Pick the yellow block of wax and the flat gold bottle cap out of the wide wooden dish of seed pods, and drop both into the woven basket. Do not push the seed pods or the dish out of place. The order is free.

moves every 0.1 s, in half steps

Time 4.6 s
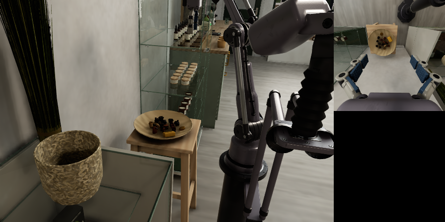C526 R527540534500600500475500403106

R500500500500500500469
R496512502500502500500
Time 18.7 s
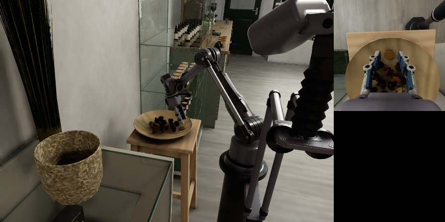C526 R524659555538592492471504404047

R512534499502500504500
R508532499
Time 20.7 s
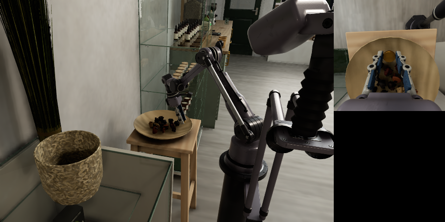C526 R524657555537593493471504404033

R497448490
R496462494
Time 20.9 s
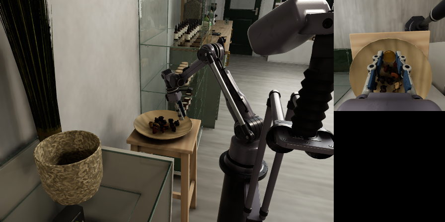C526 R523650554537593493471504404033

R498480496
R500494498
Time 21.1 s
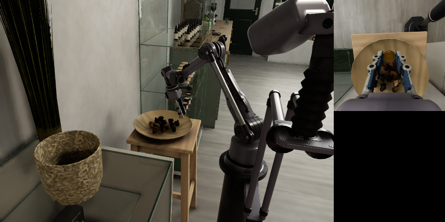C526 R523648553537593493471504404033

hold
hold
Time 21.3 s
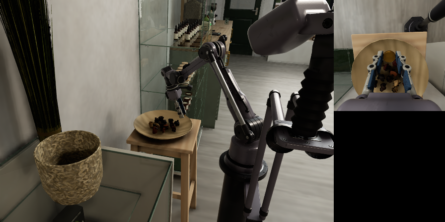C526 R523648553537593493471504404033

R493480487
R484458471500500502500
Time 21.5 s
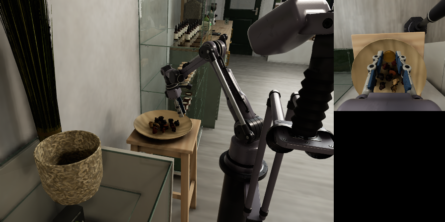C526 R522645551537593493471504404033

R475442456502500504500
R470430448502500504500
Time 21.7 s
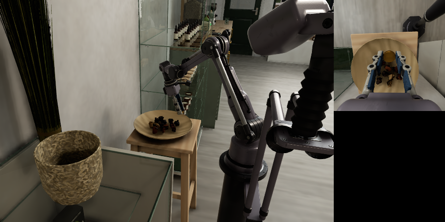C526 R519638546535593493471504404033

R466426441500500504500
R465426437500498504500
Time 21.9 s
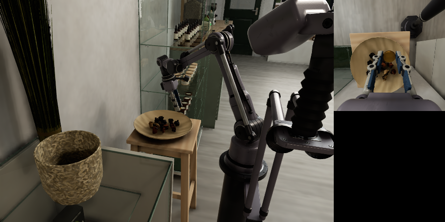C526 R515629540534594494471504404033

R461426433500498506500
R461430431500500506500
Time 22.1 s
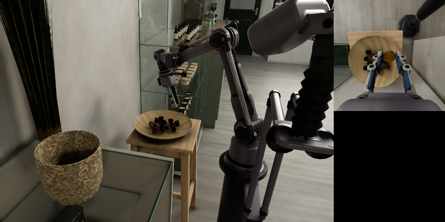C526 R511621532531595494472503404033

R461432429500500506500
R459436429500498506500
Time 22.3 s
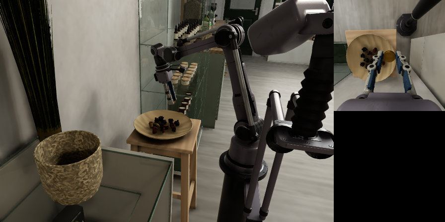C526 R507614524529595494472503404033

R458440425500498506500
R456444424500500506500
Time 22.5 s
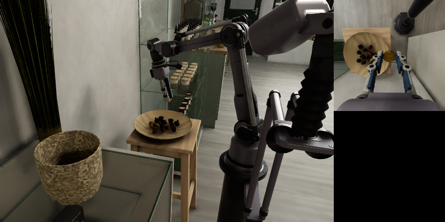C526 R502607516527596495472503404033

R454446422501500508500
R454450420501498508500
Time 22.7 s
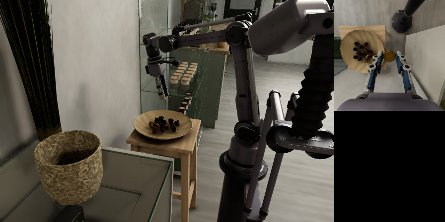C526 R497601507524597496473503404033

R454456416499498508500
R452460416499498508500
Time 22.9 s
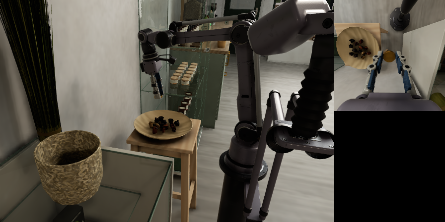C526 R492596498522597496473502404033

R452462416499498508500
R450466414499498508500
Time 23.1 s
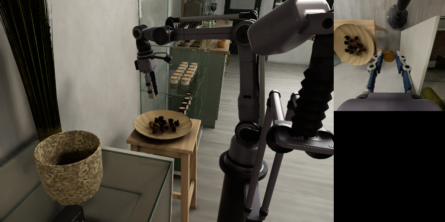C526 R486592488519598496474502403033

R451470412500498506500
R451474410500500506500
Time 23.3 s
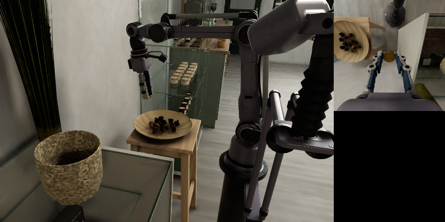C526 R481589478517598497475501403033

R449478410499500508500
R449480410499498508500
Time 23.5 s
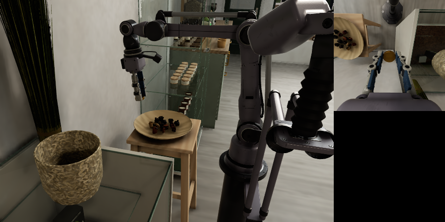C526 R475587468514599497475501403033

R449484410501498508500
R449488410501498508500
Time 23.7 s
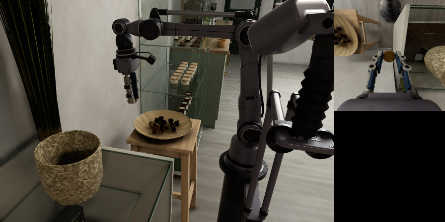C526 R469585458511599498476501403033

R449490410499498508500
R447490410500500506500
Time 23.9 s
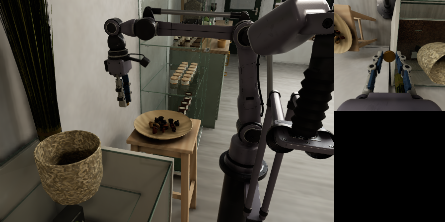C526 R464584448509600499476501403033

R447492410500500506500
R449494408500498506500
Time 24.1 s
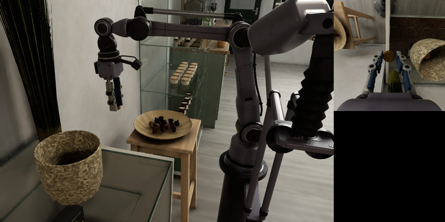C526 R458583438507600499476501403033

R449496408499498508500
R447498408500498506500
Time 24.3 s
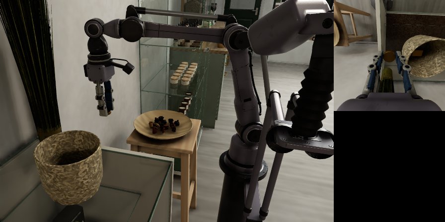C526 R452583428504600499477500403033

R447500408500498506500
R449502410500498506500
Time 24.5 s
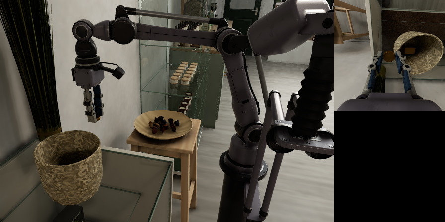C526 R446583418503600499478500402033

R450504414
R454504420500500504500
